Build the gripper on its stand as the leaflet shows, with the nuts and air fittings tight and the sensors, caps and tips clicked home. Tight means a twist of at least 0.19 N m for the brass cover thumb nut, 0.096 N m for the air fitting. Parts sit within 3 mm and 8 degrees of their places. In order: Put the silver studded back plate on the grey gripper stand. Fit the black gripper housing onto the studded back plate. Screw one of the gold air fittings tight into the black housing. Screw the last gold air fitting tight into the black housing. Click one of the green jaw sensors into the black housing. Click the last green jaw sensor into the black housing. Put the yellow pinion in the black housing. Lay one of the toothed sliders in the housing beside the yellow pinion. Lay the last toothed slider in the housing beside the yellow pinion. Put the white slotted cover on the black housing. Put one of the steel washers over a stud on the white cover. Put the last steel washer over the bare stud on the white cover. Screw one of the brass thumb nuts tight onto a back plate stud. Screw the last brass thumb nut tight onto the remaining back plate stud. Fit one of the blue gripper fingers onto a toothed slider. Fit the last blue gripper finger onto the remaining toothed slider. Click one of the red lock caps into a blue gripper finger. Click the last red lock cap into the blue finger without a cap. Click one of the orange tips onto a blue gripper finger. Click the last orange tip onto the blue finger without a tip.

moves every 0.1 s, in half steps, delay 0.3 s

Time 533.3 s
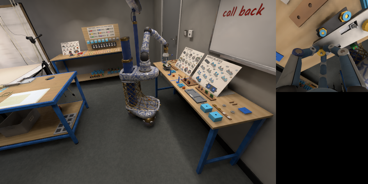C532 R590652678500600500417500444016t500483646i513503645m488513646e527539662

hold
Rt501519490i476496487m519474482
Rt500507497i492499497m507492496
R499498503t500499500i501500500m500501500e494504506
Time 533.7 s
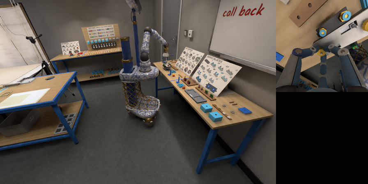C532 R590652678500600500417500444016t500483646i513504645m488512646e527539662

Rt500499500i501501500m499500500
R500498500t500498500i500501499m498500500
Rt500498500i500501499m497499500
Rt500497500i501502500m497500500
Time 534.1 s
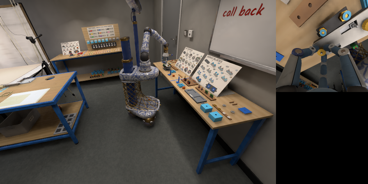C532 R590652678500600500417500445020t500482646i516504646m488515646e526540662

Rt500499500i501502500
hold
Ri501501500m499500500
R500500500500498500500t500499500i502503500m498498500
R500500500500486500500i502504501m497497500
R500500500500468500500
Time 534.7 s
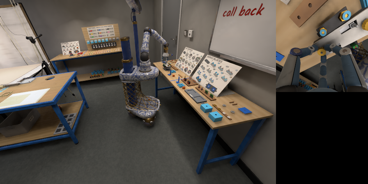C532 R590652678500600500417500445025t500479646i517506645m484515646e526540662

R500500500500444500500i501503501
R500498500501424497500t500499500m499499500
R502498499501416497500
R501498497500414500500
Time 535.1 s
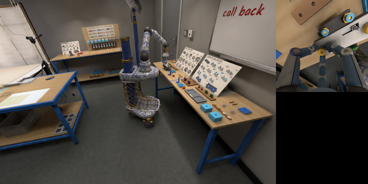C532 R590652679500600500424500435028t500478646i519510646m482512646e527539662

R500498500500416500500
R500500500502424499500
R500502500502446499500
R499502498500468500500t500502500i498499500m502499500
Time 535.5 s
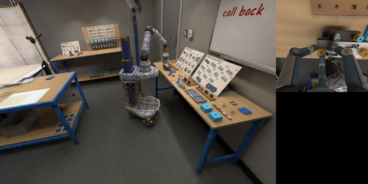C532 R590652678500600500475500403029t500477646i519511646m481511646e531537657

R499502498500486500500t500507500i496498500m504498500
Rt500509500
Rt500499500i496498500m504498500
Ri496498500m499500500
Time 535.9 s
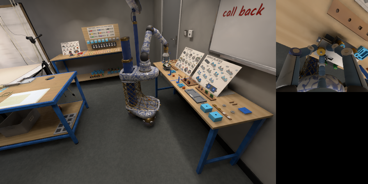C532 R590652678500600500518500402029t500478646i519511646m481511646e533536654

Ri496497500
Rt500507498i496497498m505497498
Rt500517493i484491490m518490490
Rt500525488i474485481m528484481
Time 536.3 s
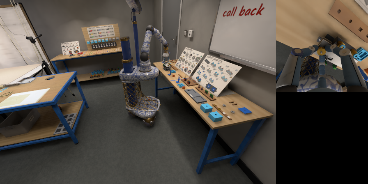C532 R590652678500600500520500402023t500479647i515509646m484510647e533535654

Ri475485481
Rt500518491i481488487m520486487
hold
Rm519486487
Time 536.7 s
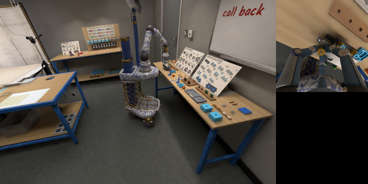C532 R590653678500600500520500402018t500481646i512508645m486510645e533536654

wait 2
R500500500500518500500
R500500500500536500500
R500500500500546500500
R500500500498552501500i481490488m517484488
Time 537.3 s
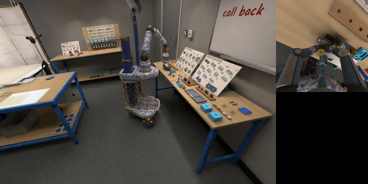C532 R590653678500600500517500402017t500481646i512508645m486510645e533536654

R500500500498550501500t500519490i479491487m518482487
R500500500500540500500t500522488i475491483m518479484
R500500500500522500500t500524486i472491481m521476481
R498500501500508500500t500525486i471492481m521474480
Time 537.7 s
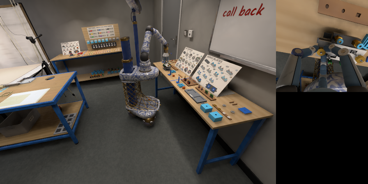C532 R590653678500600500482500402018t500482646i514504645m489513645e532536656

Rm521473480
Ri470493481m520472480
hold
Rt501525485i469494480
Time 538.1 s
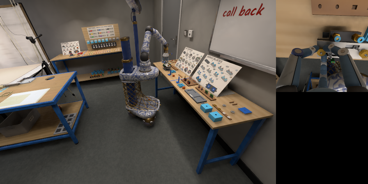C532 R590653678500600501468501405017t500482646i514503645m490513645e531537657

R500500500500504500500t501525485m520472479
R500500500498514501500t501525485i469495480m520471479
R500500500498526501500e488506515
R500500500499530498500t501526485i468496480m519470479
R502500499499530498500
R503500498498520501500t501526485i465499480m517470480
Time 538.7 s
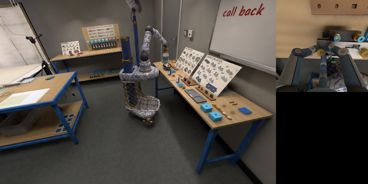C532 R590653678499600501465500406017t500482646i514503645m489512645e531537657

R503500498497510499500t501526484i463500479m516469480
Rt502526484i463501479m515469480
Rt502526484i462501479m515468480
R505500497t502526485i462502479
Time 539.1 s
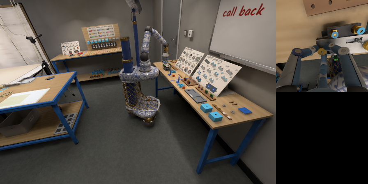C532 R589652679499600501450500413018t500481646i518502645m491512644e529538659

Rt502526485i461503479m515467480
Rt502520489i468501484m513474485
Rt501507497i490498496m506493496
Rt500499500i500499500m500500499
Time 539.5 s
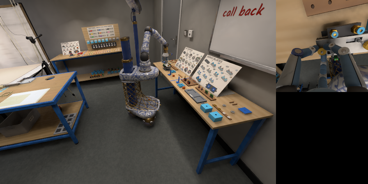C532 R589652679500600500450500414018t500481646i518502645m491511645e529538659

Rt500499500i501500500m499500500
R503500498t500499500i502502500m498500500
Rt500499499i503502500
Rt500497499i504503500m497500499
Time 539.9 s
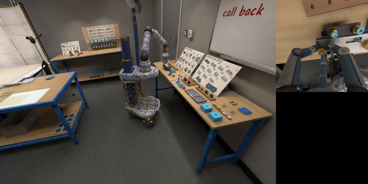C532 R589652679500600500449500414021t500480647i518502645m490513645e529538659

hold
Rt500498500
Rt500501500
Rt500501500
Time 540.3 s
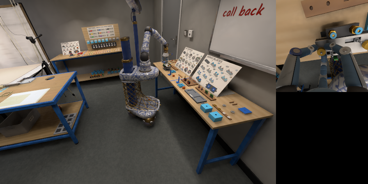C532 R590652678500600500447500415026t500477646i520503645m487515645e529538659

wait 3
R500496500
R499480498
R500462493500492500500t500501500i497506501m495497502
R503454477500466500500t500502500i494505500m498495501
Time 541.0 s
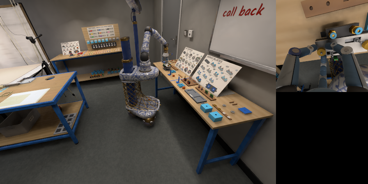C532 R590652678500600500447500415029t500477646i522505645m486514644e529538660

R504458460500438500500t500501501i498505501m496498502
R504476446500418500500t500503499i495499499m503497499
R507492439500406500500t500500501i501501501m499500501
R508498436499402498500
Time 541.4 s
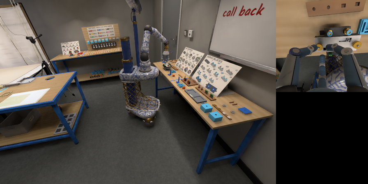C532 R590644675500600500463500407027t500478646i519510646m482511646e527534654

R508498436501400497500t500499501
R508498436501400497500
R508498436499402498500
R508498436499402498500
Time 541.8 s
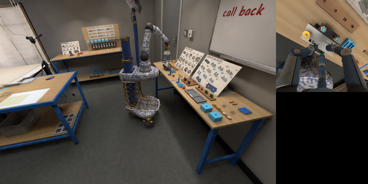C532 R591642662500600500533500406027t500478647i518511646m482510647e530529642

R505500436497400499500
R505500436497400499500
R508498436499400498500
R508498436499402498500
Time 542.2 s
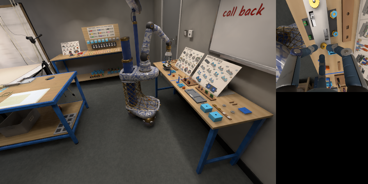C532 R592642648501600501589500454028t500478647i519511647m482510647e532526632

R506498438497402499500
R506498438497400499500
R508500436499400498500
R508500436499400498500
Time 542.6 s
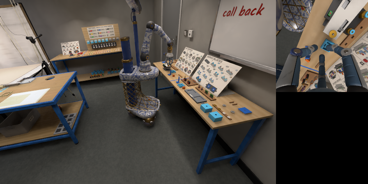C532 R593642633501600501596499528028t500478647i519511647m482511647e533524624

R506502438497402499500
R504510446497404499500
R504520457497410499500
R504522472499432498500
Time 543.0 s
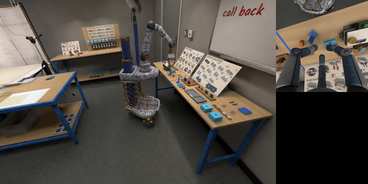C532 R594642620500600501550499587028t500478647i519511647m482511647e533524618

R504518483499458498500e517504504
R500510493499480498500
hold
hold
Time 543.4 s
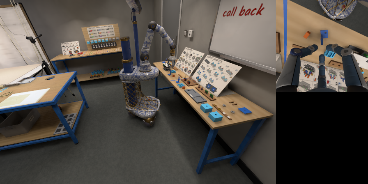C532 R595646611500600501494499600028t500478647i519511647m482511647e537525615

R500498500498500501500
hold
R500500500500500500500
hold
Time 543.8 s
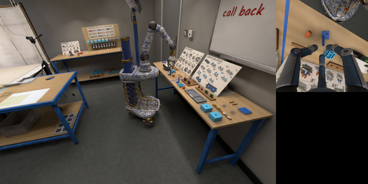C532 R595647611500600500488500599028t500478647i519511647m482511647e538525616

hold
R494512499
R489524497
R489534497
R493540500t500504500i498499500m503499500
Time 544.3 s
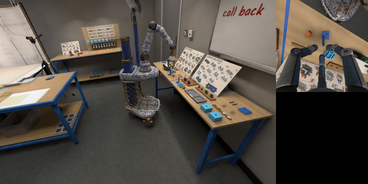C532 R595647611500600500488500599028t500478647i519511647m482511647e538525616

R498534501t500506500i496498500m505497500
R500520500t500506500
R499508498t500506500i496497500m505497500
R500502500t500506500i496497500m505497500
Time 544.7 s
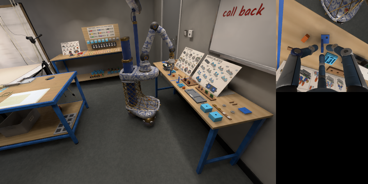C532 R593655611500600500488500599025t500480647i518511647m483510647e543527617

Rt500506500i496497500m505497500
Rt500506500i495498500m505497500
Rt500501500i495498500
Rt500504497i495497497m505497497
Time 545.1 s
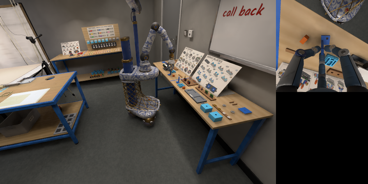C532 R593657610500600500488500599012t500488647i514507647m488507647e545528617

Rt500508495i492494494m509495494
Rt500512494i488492492m513493492
hold
Rm511493493
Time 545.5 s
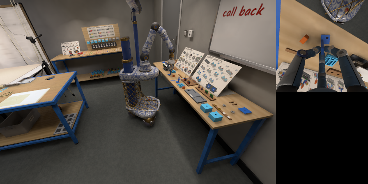C532 R593657611500600500488500599007t500489647i511507647m491505647e545528617

hold
hold
R498480501
R499458506500502500500
R498440520500504500500
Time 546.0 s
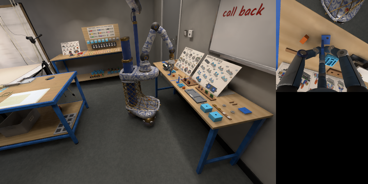C532 R593657611500600500488500599005t500491647i511507646m492505646e545528617

R498430539501508502500t500511494i488491492m512492492
R498432569501516502500
R500438599500522500500
R497444614500524500500
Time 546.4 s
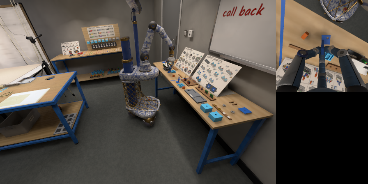C532 R593647614500600500491500600005t500491647i511507646m492505646e538525617

R495446618501526502500
R497448617501526502500
R497454617501526502500
R498480611501528502500
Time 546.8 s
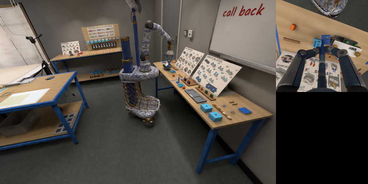C532 R593633635501600499507501600005t500491647i511506646m492505646e529522618

R497510598501526502500
R499526567503520501500
R500530535502512499500e513510529
R501520513
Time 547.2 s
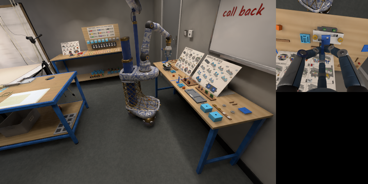C532 R593626660500600498528501596005t500491647i511506646m492505646e530523624

hold
Ri488490492m511492493
hold
hold
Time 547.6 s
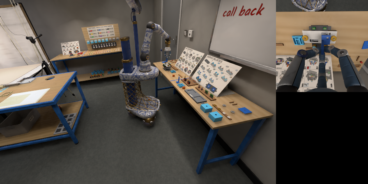C532 R593631667501600498535501594005t500491647i511506646m492505646e533526631

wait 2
R497510499501502502500
R496518500501504502500
R497518499500504500500
R497512499
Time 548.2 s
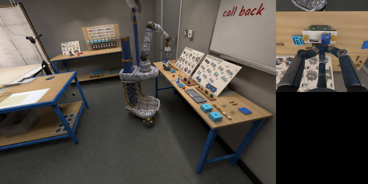C532 R593631667501600499535501594005t500491647i511506646m492505646e533526631

R500508500
R503506501
R503504501
R500502500
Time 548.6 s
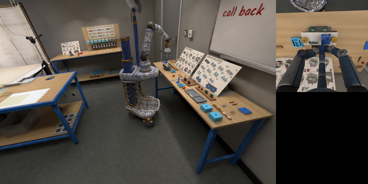C532 R593635667500600499537501593005t500491647i511506646m492505646e534526632

R500504500
R500506500
hold
hold
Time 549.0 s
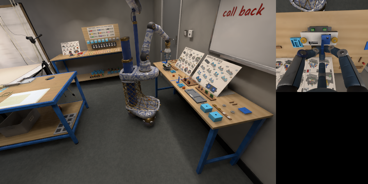C532 R593636667500600499537501593005t500491647i511506646m492505646e535527632

Ri488489492m510493494
hold
hold
Rt500509495i490491493m508494495
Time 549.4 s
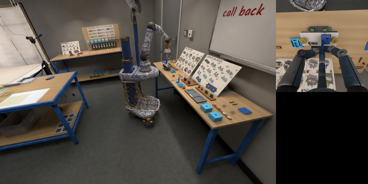C532 R593637667500600499537501593005t500491647i511506646m492505646e535527632

Rt500508496i492492495m505495497
Ri492492494
hold
hold
R500508500
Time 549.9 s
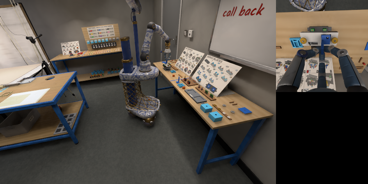C532 R593637667500600499537501593005t500490647i511506646m492505646e535527632

R498516501
R498516501
R499510498500502500500
hold
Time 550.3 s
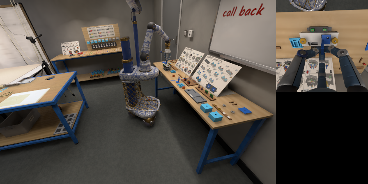C532 R593638667500600499537501593006t500490647i511506646m492505646e536527633

hold
hold
hold
hold
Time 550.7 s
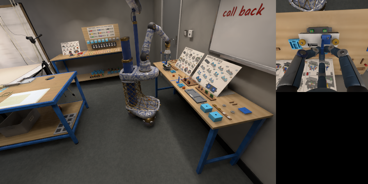C532 R593640667500600499538501593006t500490647i511506646m492505646e537528633

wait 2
Rt500505498i496496498m503498499
Rt500499500i499500500m501500500
Ri501500500m499500500
Rt500499500i501501500m499501500
Rt500498499i502501499m498501499
Rt500497499i503501499m497501499
Rt500494500i505502500m495503500
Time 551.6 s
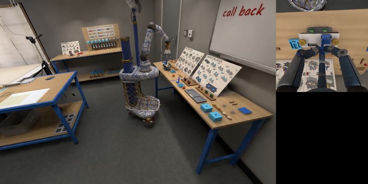C532 R593640667500600499538501593008t500488647i512507647m491505647e537528633

Rt500496500i503502500
R500498500i501501501
Ri498500501
hold
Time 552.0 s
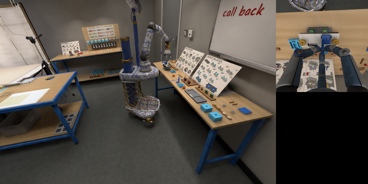C532 R593640667500600499538501593017t500484647i516508646m487507646e537528633

hold
R500500500
hold
R500488500
R500470500
R501458483t500495500i505502500m495503500
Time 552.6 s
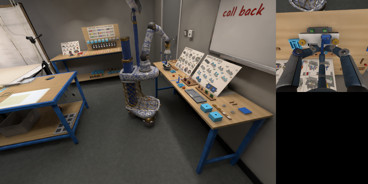C532 R593640667500600499538501593018t500483646i515509647m485509647e537527633

R506456452500496500500
R511470418500492500500m496502500
R516498392500490500500
R518518376500490500500
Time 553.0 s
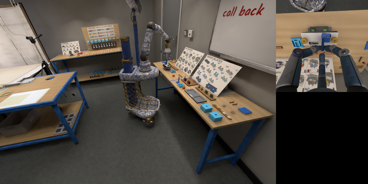C532 R593634666500600499538501593020t500482646i515509647m484509647e534526631

R517522370500488500500
R517522370498488501500
R518522372497488499500
R519522371497490499500
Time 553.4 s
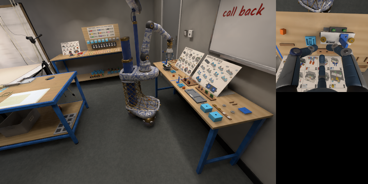C532 R595633643500600500531500595028t500478646i519511647m481511647e531523622

R517522370497490499500
R518522369499488498500
R518522369499488498500e543514478
R518522369497490499500
